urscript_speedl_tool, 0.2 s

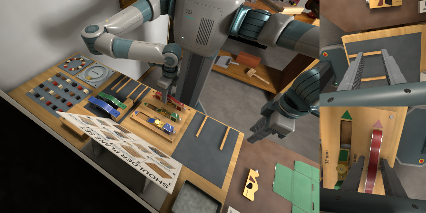R 56 588 477, 0 100 0, 53 0 85, 38. L 363 480 223, 0 100 0, -53 0 -85, 40. Base. Camera 649, 3 81 58, 100 -3 0

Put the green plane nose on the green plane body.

speedl(in_tool([0.003, -0.003, -0.092, 0.00, 0.00, 0.00]), a=5) # right
rq_move(179) # right
speedl(in_tool([0.000, 0.000, 0.000, 0.00, 0.00, 0.00]), a=5) # left
rq_move(176) # left
set_base([0.000, 0.000, 0.00])
